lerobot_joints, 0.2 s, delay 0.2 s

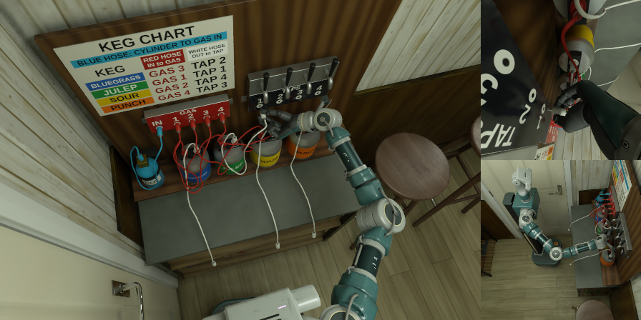R joints 69 39 -58 65 -67 62 -44, 723 -101 1119, 49 87 8, -13 16 -98, 8, tips 14 32 124, 24 56 125, 6 54 125, -10 43 56, -22 42 51. Torso joints 759. Base. Camera 129 40 2057, 42 -5 -91, -11 -99 0
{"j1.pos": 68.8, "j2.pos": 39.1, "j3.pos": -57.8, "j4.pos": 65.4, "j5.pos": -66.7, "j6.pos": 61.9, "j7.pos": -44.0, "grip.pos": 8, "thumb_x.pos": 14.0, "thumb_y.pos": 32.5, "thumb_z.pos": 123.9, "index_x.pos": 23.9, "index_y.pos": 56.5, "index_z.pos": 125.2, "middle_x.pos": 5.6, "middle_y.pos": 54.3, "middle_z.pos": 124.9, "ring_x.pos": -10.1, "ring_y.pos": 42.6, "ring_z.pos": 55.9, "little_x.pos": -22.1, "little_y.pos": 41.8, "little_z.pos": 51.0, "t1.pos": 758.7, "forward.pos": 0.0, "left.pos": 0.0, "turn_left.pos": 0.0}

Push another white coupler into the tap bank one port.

{"j1.pos": 69.2, "j2.pos": 38.1, "j3.pos": -57.8, "j4.pos": 63.7, "j5.pos": -66.6, "j6.pos": 62.3, "j7.pos": -44.6, "grip.pos": 0, "thumb_x.pos": 17.7, "thumb_y.pos": 48.7, "thumb_z.pos": 118.9, "index_x.pos": 21.4, "index_y.pos": 45.0, "index_z.pos": 120.5, "middle_x.pos": 5.2, "middle_y.pos": 47.1, "middle_z.pos": 120.8, "ring_x.pos": -10.6, "ring_y.pos": 42.0, "ring_z.pos": 56.3, "little_x.pos": -21.7, "little_y.pos": 41.9, "little_z.pos": 51.2, "t1.pos": 758.7, "forward.pos": 0.1, "left.pos": 0.0, "turn_left.pos": 0.0}
